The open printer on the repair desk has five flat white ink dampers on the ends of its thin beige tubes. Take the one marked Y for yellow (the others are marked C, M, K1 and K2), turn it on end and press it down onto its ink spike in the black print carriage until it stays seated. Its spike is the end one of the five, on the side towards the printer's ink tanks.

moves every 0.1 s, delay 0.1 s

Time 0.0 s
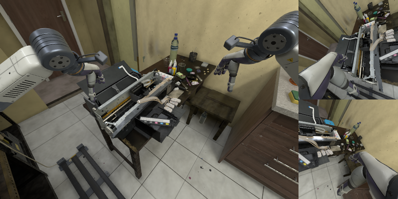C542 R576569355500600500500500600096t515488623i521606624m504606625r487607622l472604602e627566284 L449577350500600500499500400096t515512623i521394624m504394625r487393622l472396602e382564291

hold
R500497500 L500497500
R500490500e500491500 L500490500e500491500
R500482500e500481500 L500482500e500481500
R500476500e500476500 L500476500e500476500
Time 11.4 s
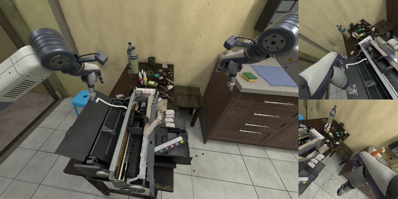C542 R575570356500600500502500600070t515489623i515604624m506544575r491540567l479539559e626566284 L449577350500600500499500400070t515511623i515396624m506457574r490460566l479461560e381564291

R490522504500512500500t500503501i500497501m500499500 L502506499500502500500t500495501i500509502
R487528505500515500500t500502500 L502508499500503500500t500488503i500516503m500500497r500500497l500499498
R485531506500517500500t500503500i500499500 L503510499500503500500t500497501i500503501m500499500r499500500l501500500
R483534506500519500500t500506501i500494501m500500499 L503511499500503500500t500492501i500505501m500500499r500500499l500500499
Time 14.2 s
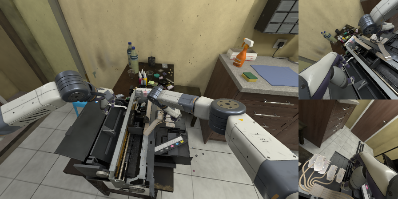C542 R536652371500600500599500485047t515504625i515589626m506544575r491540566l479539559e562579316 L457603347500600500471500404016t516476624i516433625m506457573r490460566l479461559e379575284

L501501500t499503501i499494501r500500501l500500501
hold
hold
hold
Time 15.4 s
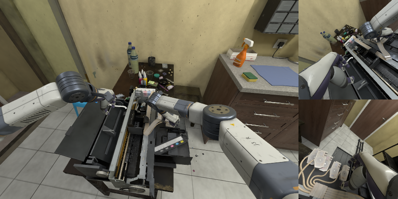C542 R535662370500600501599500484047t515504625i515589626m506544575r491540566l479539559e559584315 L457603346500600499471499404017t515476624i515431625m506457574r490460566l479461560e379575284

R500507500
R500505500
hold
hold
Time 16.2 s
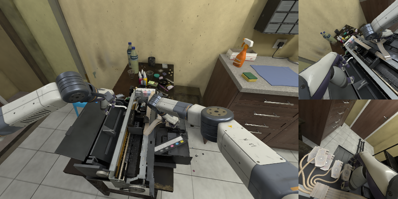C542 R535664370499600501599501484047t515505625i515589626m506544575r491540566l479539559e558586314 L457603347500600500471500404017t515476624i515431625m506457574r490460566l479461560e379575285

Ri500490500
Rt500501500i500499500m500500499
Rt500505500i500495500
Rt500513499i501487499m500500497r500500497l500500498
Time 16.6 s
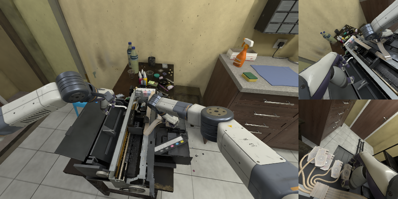C542 R535664370500600501599500484037t515511625i515582626m506544574r491540566l479539559e558585314 L457603347500600499471499404017t515476624i515431625m506457574r490460566l479461560e379575284

Rt501521497i502480497m500500497l501500497
Ri502482497m500500497
Rt502523496i502479496m500500497r500500497l501501497
Rm500500497
Rm500500497r499500497l500500498
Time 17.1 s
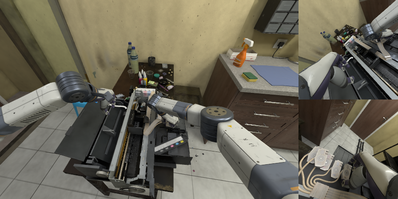C542 R535664370500600501599500484034t515513624i515580626m506544571r491540562l479539556e558585314 L457603347500600500471499404017t515476624i515431625m506457574r490460566l479461560e379575284

Rm500500497r499500497l500500498
hold
Rm500500497r500501498l500501498
R500498500 L500500500501501500500
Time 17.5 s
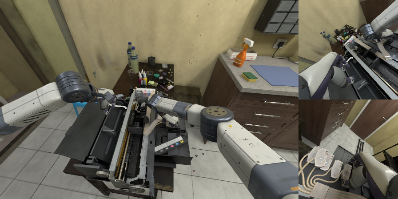C542 R535664370500600501599500484034t515513624i515580626m506544567r490540559l479540553e558585314 L457603347500600500471499404017t515476624i515431625m506457574r490460566l479461560e379575284

R500495500m500500497r500501498l500501498 L501500500501502499500
R500490500501499501500 L502500501502503499500
R500485500501497501500 L504500502502505498500
R501481500503494502500m500501499r500502499l500501499 L505500502503507497500
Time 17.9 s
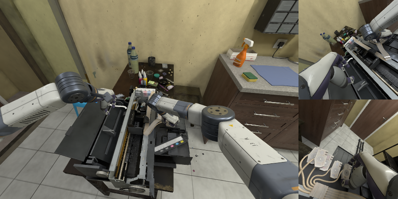C542 R535661370500600502599501485034t515513624i515580626m506544563r490541557l478541551e561583315 L458603347501600502468502405017t515476624i515431625m506457574r490460566l479461560e378576284

R501480500504492504500 L506500502504509497500
R501480500506489505500 L507500502505509497500
R501481500507487506500 L508500502504510497500
R501482500508485507500 L507500502504510496500
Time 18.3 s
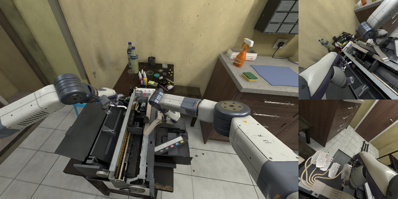C542 R535653370494599508600506498034t515513624i515580626m506545563r490542556l478542551e573578315 L460603348505600507457508410017t515476624i515431625m506457574r490460566l479461560e377577282

R501484500508485507500 L507500503504510496500
R502486500509485507500 L507500503505510496500
R502488501509485507500 L507500502505510497500
R502490501508484506500 L506500502504510497500
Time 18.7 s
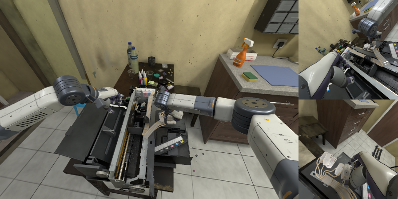C542 R535647371482597517597515520034t516513624i515580626m506545563r490542556l478542551e587574313 L464603349512599511445516418017t515476624i515431625m506457574r490460566l479461560e376577280

R501492502508484506500 L507500503504510496500
R501493502508485507500 L509500504504510496500
R501493501509485507500 L511501505505510496500
R502493501509485507500 L517500507505512496500
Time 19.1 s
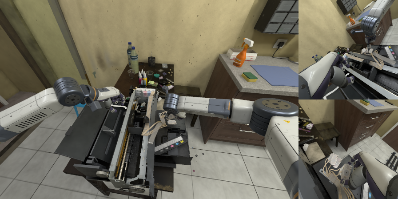C542 R535644372470593522590519540034t516513624i515580626m506545563r490542556l478542551e595572310 L466603350517597514436522427017t515476624i515431625m506457574r490460566l479461560e376578279

R502493501509485507500 L524500509506513495500e510506511
R502494502508485507500 L532500512507515495500e516508518
R501494502508485507500 L537501515507516495500e522512522
R501493502508485507500t500521496r499501500 L541501517507516494500e527513525
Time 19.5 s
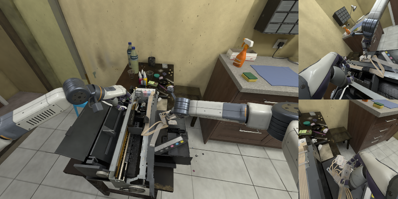C542 R535641373455586525576521562034t516513624i515580626m506545563r490542556l478542551e607571303 L478603355528594519424533444017t515476624i515431625m506457574r490460566l479461560e383582286

R502492502509485507500 L543500518507517494500
R502493502509484507500 L543500518508517494500
R502494502509484507500 L543500518508517494500
R501494503509485507500 L542502517508516494500
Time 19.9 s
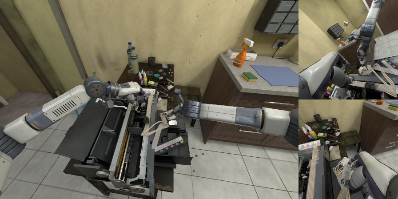C542 R535638373442578524558519579034t514513624i515580626m506545563r490543556l478542551e614571296 L496603362540590520417544467017t515476624i515431625m506457574r490460566l479461560e396588297

R501493503509485507500 L540504516507515495500
R501492503509485507500 L536509515507514495500
R502493502508485507500 L532515512506513496500
R502494502508485507500 L528522510505511496500
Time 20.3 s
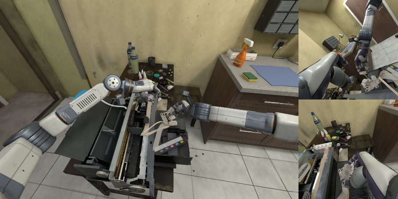C542 R535635374431570519538513592034t514513624i515580626m506545563r489543556l478542551e619572291 L512605369550584519416553489017t515476624i515431625m506457574r490460566l479461560e413594303

R501493503508485507500e506502493 L525527508504508497500
R501494503508486507500t503521497e504502495 L521529506504507497500
R500494502508487506500e502499498 L518527505503506498500
R500495502506490505500e500496501 L514520504502505499500
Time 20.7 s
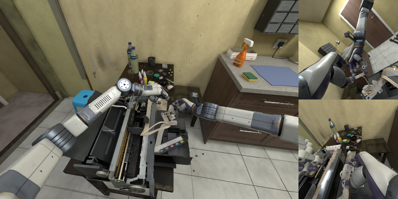C542 R535632375423562512520506598034t514513624i515580626m506545563r489543556l478542551e621572290 L521614371555582517417556501017t515476624i515431625m506457574r490460566l479461560e423599305

R501496502504493503500 L510514503502503499500
R501497501502496502500 L505508501
hold
L500500500500500500500
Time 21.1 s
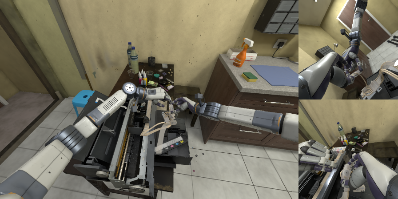C542 R535631375419558507509500600034t515513624i515580626m506545563r489543556l478542551e620569290 L525621372558580516418557507017t515476624i515431625m506457574r490460566l479461560e430601305

L500500500
hold
hold
hold
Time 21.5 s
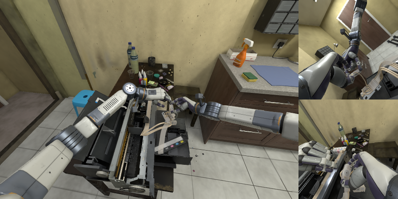C542 R535630375418557507509500600034t515513624i515580626m506545563r489543556l478542551e621569291 L525621373558580516418557507017t515476624i515431625m506457574r490460566l479461560e430601305

hold
hold
hold
hold
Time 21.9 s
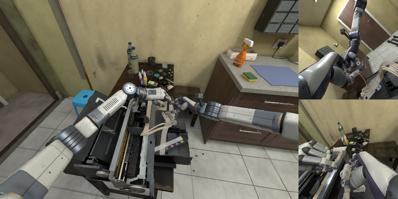C542 R535630375418557507509500600034t515513624i515580626m506545563r489543556l478542551e621569291 L525621373558580516418557507017t515476624i515431625m506457574r490460566l479461560e430601305

hold
hold
hold
hold
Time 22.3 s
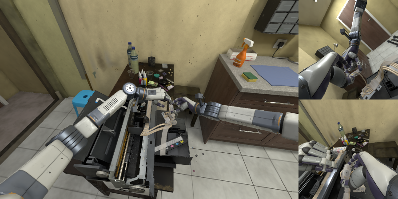C542 R535630375418557507509500600034t515513624i515580626m506545563r489543556l478542551e621569291 L525621373558580516418557507017t515476624i515431625m506457574r490460566l479461560e430601305

hold
hold
L502502501500500499500
L503505501500500498500t501499500
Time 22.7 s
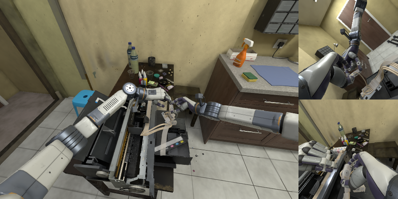C542 R535630375418557507509500600034t515513624i515580626m506545563r489543556l478542551e621569291 L526621373558580516419558507017t515476624i515431625m506457574r490460566l479461560e430602305

L506510501500500497500
L508512502499500496500t500497500i500503500
L509512502t500493499i500506499m500500499r500500499l500500499
L508511502500500498500t500497500i500503500m500499500r500501500l501500500
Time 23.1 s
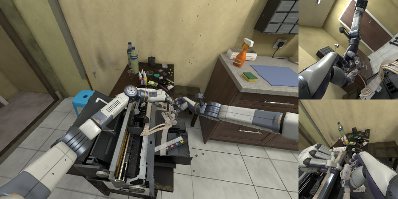C542 R535630375418557507509500600034t515513624i515580626m506545563r489543556l478542551e621569291 L528625373561578515421561507015t515474624i515432625m506457574r490460566l479461560e434604304

L506508501t501493499i501506499m500500499r500500499l500500499
L504506501t500502501i500498501m500500501r500500501l500500501
Lt500493499i500506499m500500499r500499499l500500499
Lt499503501i499498501m500500501r500500501l500500501
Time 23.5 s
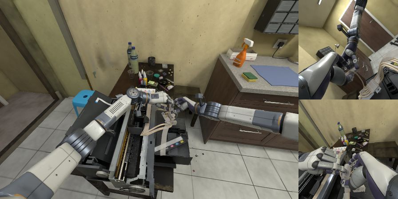C542 R535630375418557507509500600034t515513624i515580626m506545563r489543556l478542551e621569291 L531628374562577515422562507009t515470624i516435625m506457574r490460566l479461560e438605304

hold
Lt500497501i500502501m500500501
Lt500495500i500505500
Lt500493500i500506500
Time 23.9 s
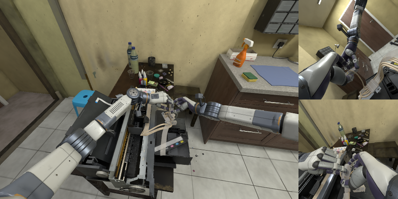C542 R535630375418557507509500600034t515513624i515580626m506545563r489543556l478542551e621569291 L530628374562577515422562507005t515467625i515438626m506456574r490460567l478461560e438605304

Lt500495500i501506500
Lt500492498i501508498m500500499r500500499l501500499
Lt502486494i503515494m500500497r500500497l501500497
Li502513494
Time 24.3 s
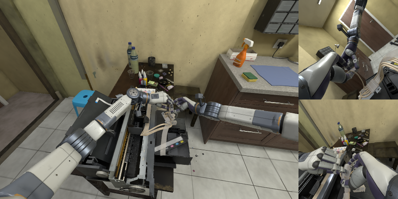C542 R535630375418557507509500600034t515513624i515580625m506545563r489543556l478542551e621569291 L530628374562577515422562507000t515463624i516442626m506456573r490460566l479461559e437605304

R500500500 Lt501487496i502513496m500500497r500500497l501500497
Lt501484495i502516494m500500497r500500497l501500497
Lt502477491i504524490m500500497r500500497
Li504523490m500500497r500500497l500500498
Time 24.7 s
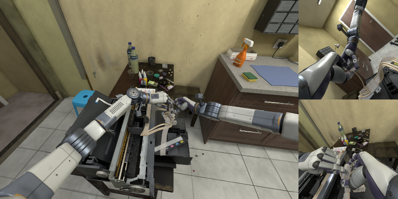C542 R535630375418557507509500600035t516513624i515580625m506545563r489543556l478542551e621569291 L530628374562577515422562507000t515462624i516442626m506456570r490460562l479461555e437605304

R500500500t501517498i501484498 Lt502483494i503519493m500500497r500500497l500500498
Rt500506500i500495500 Lt502485495i501517494m500500497l500500498
Rt500499500i500501500 Lt501487495i500515494m500500497r500499497l500499498
Rt500497500i500503500 Lt501488496i502513495m500500497l500499498
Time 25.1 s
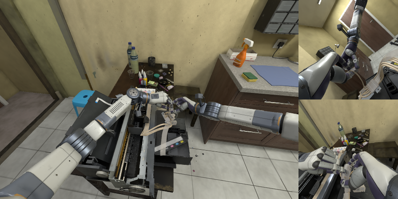C542 R535631375418557507509500600036t515512624i515580626m506545563r489543556l478542551e621569291 L530628374562577515422562507000t515462624i516442626m507456566r491460559l479461553e438605304

Rt500496500i500505500 Lt502490497i502511496
Rt500490500i500511500m500499505r500498503l500498504 Li502509497m500499498r499499499l500499499
Rt500492500i500508500m500498507r500499503l500499503 Lt501490497
Rt500495500m500499509r500498507l501498506 Lt501490497i501509497r499499499l500499499
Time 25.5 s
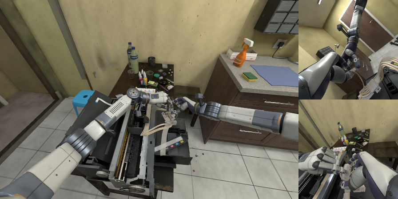C542 R535630375418557507509500600047t515505625i515589626m506544565r490542558l478541552e621569291 L530628374562577515422562507000t515463625i516442626m507455564r490459557l479459551e437605304

Rm500500506r500500504 L500499500t501491497r500498499
R503498499t500501500m500501504l500500503 L498497499
R508494499r500500502l500500502 L496494498i501508497
R515489499m500500502 L493491497500499500500
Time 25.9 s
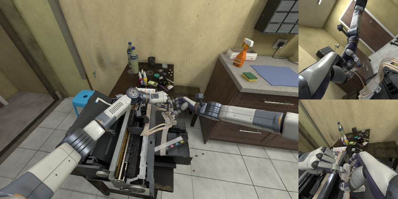C542 R537630375418557507509501600050t515502624i515591626m506544573r490541563l478540557e621568290 L530627374562577515422562507000t515463624i516442626m507455563r490457556l478458551e436605303

R522485498m500500501r500500502 L491487495500498501500t502489497i502509497
R529481496r500500502l501500501 L489485492499495502500t502488496i502511496e475497497
R532478494 L490485489497492503500t502486496i502512496e470496496
R534477491r500499501l501500501 L494488485496489504500e467494495
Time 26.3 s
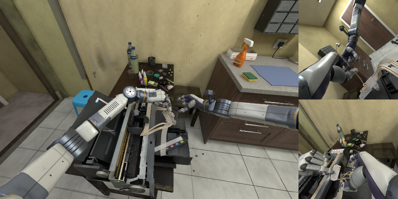C542 R547623374418557507509500600050t515503624i515591626m506544574r490541565l479539559e625556287 L526622371559579518420560500000t515463624i516442625m507455563r490457556l478458551e427604302

R535479489 L497491481496486505500t502487496
R533482488 L499493479495484505500t502488496
R529485488 L500493478495483505500t502490496i502511496e475487498
R521489491 L501494477495483506500t502490497i501510497e484493497
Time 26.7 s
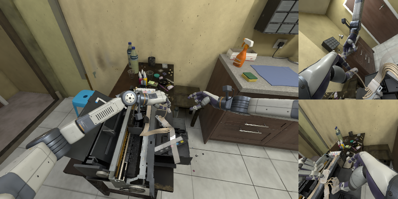C542 R560615369418557507509500600050t515503624i515591626m506544574r490540566l479539559e629544280 L524619363548584524418553480000t515463625i516442626m507455563r490457556l478458551e415599301

R513493494 L502493478495483506500t502491497i501509497e495503495
R506497497 L501494480494482506500t502489497i501510497e503512493
L499494483494481506500
L496494486495481506500
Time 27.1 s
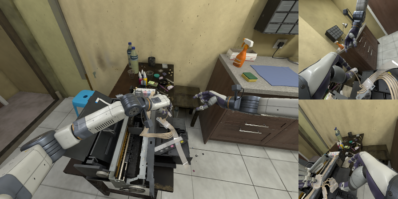C542 R564613368418557507509501600050t515503624i515591626m506544574r490540566l479539559e630542278 L524617355534590528421544456000t515463625i516442626m507455563r490457556l478458551e415603299

L492495490495481506500t502490497
L489496494495482506500t501491497i501509497
L485497497495482506500t501492497i501508497
L484497499495482506500t501493498i501507498m500500501r500500501l500500501
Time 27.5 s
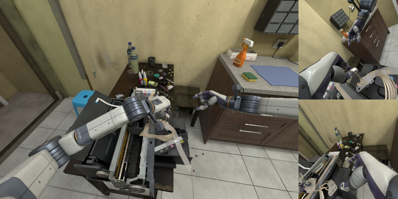C542 R564613368418557507509501600050t515503624i515591626m506544574r490540566l479539559e630542278 L520615352522593529431536437000t515463625i516442626m507455563r490457556l478458551e418606297

L483497500495482507500
L483497500495482507500t502490497i502509497
L483497500495482507500i502510497
L483498500494483507500t501491497i501509497m500500499r500500499
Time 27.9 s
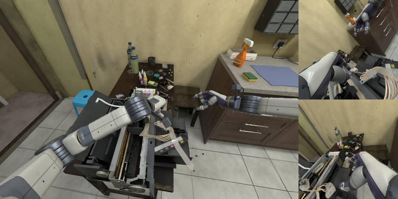C542 R564613368418557507509501600050t515503624i515591626m506544574r490540566l479539559e630542278 L513614352507596526447525419000t516463625i516442626m507455564r490457557l478458552e422607298

L483498501494483507500
L483498501495482507500
L483498501495482506500e511493509
L482499503495484506500
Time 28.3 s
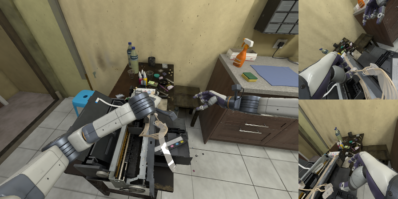C542 R564613368418557507509501600050t515503624i515591626m506544574r490540566l479539559e630542278 L505614352493598519466515407000t516463625i516442626m507455563r490457556l478458552e427606301

R500500500 L481502506495486506500
L480505509496488505500
L479509513497490504500
L479512516498493503500
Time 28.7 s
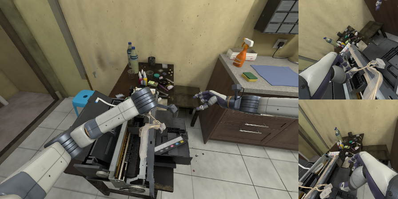C542 R564613368418557507509501600050t515503624i515591626m506544574r490540566l479539559e630541278 L497615354483598510484507402000t516463625i516442626m507455563r490457556l478458552e429603303

L480514519499495502500
L483515520500497501500
L487515519500498501500
L493514517
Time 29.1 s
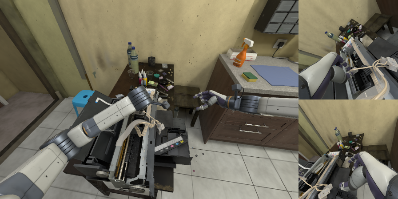C542 R564613368418557507509501600050t515503624i515591626m506544574r490540566l479539559e630542278 L490620362480598507490505401000t516463625i516442626m507455563r490457556l478458552e426604302

L497512514
L499509510
L499506506
L500503503
